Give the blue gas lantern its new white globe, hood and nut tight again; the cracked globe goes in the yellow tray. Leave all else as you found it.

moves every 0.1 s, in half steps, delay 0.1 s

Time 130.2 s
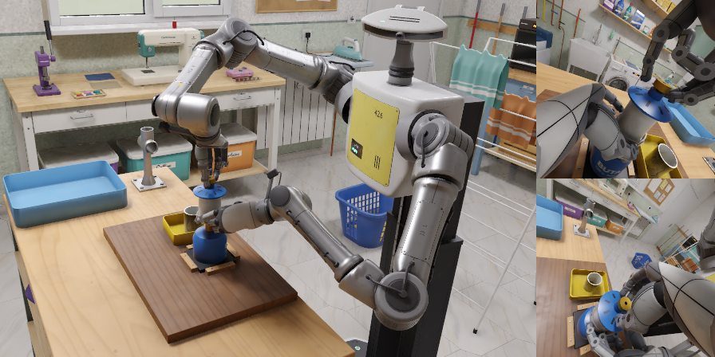C525 R470641552501600499521501598034t514526634i526576635m507575635r489543571e482566605 L472667551445547569578500562043t512489634i516408635m507452568r489454560e576667469

R501494502501386502500
R501494504500386503500
R501496504500386503500e505454548
R502496503498386501500
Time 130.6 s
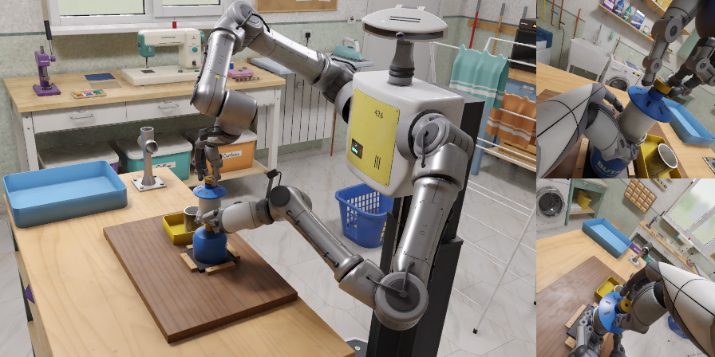C525 R470641552501600500443500582034t514526634i526576635m507575635r489543571e485556609 L472667551445547569578500562043t512489634i516408635m507452568r489454560e576667469

R504496502500386500500
R502498503498386501500
R502498503498386501500e480494598
R502498503497386500500
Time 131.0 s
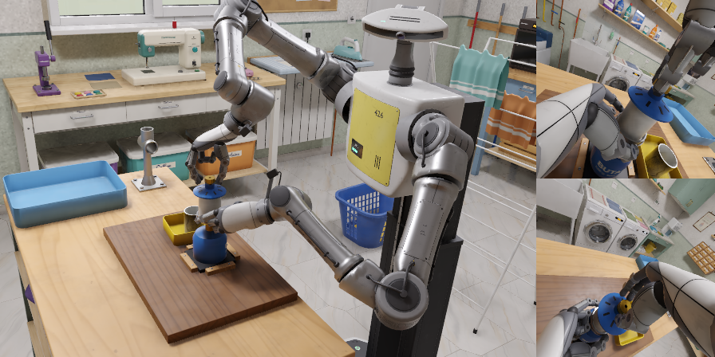C525 R470641552500600501400500505034t514526634i526576635m507575635r489543571e484549624 L472667551445547569578500562043t512489634i516408635m507452568r489454560e576667469

R504496505497386500500
R502496506497390500500e475536612
R501498504497408500500
R501498502497432500500
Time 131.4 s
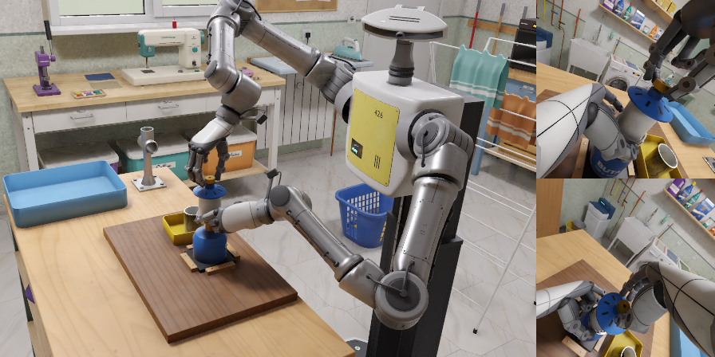C525 R470641553499600502426501433034t514526634i526576635m507575635r489543571e479553646 L472667551445547569578500562043t512489634i516408635m507452568r489454560e576667469

R501498502497462500500
hold
hold
hold
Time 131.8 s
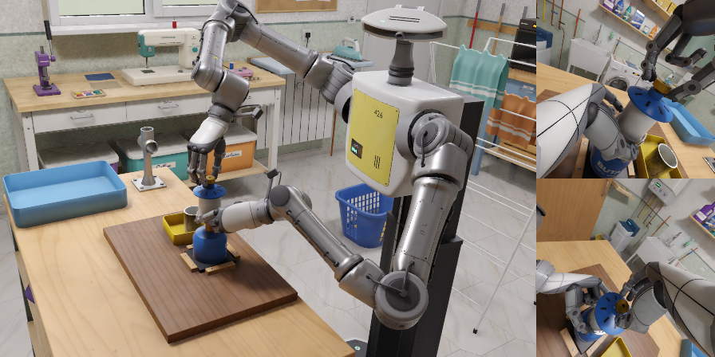C525 R470641553499600501444500417034t514526634i526576635m507575635r489543571e477557654 L472667551445547569578500562043t512489634i516408635m507452568r489454560e576667469

R506498501t500502500i500499500
Rt501505500i500496500m500496500
Rt501508500i500492500m500492500
Rt502510500i500490500m500489500
Rt500504499i499500500m500501500
